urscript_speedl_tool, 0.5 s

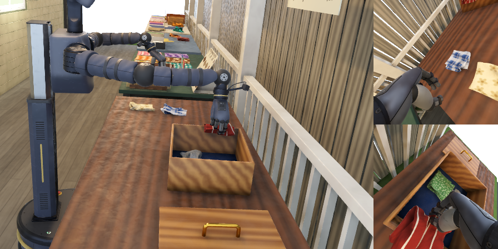R 186 550 1512, -2 94 34, 5 34 -94, 0, tips 16 37 124, 24 49 125, 6 48 125, -10 43 56, -22 42 51. L -140 500 2340, -1 100 0, -91 -1 41, 21, tips 16 -29 124, 23 -65 125, 7 -65 125, -10 -40 66, -21 -39 60. Base. Camera 686, 3 33 94, 100 -8 0

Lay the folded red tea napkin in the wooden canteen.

speedl(in_tool([-0.001, 0.041, 0.034, -0.02, 0.00, 0.00]), a=5) # right
rq_move(255) # right
set_thumb([0.000, 0.000, 0.000]) # right
set_index([0.000, 0.000, 0.000]) # right
set_middle([0.000, 0.000, 0.000]) # right
set_ring([0.000, 0.000, 0.000]) # right
set_little([0.000, 0.000, 0.000]) # right
speedl(in_tool([0.000, 0.000, 0.000, 0.00, 0.00, 0.00]), a=5) # left
rq_move(199) # left
set_thumb([0.000, 0.000, 0.000]) # left
set_index([0.000, 0.000, 0.000]) # left
set_middle([0.000, 0.000, 0.000]) # left
set_ring([0.000, 0.000, 0.000]) # left
set_little([0.000, 0.000, 0.000]) # left
set_base([0.000, 0.000, 0.000])
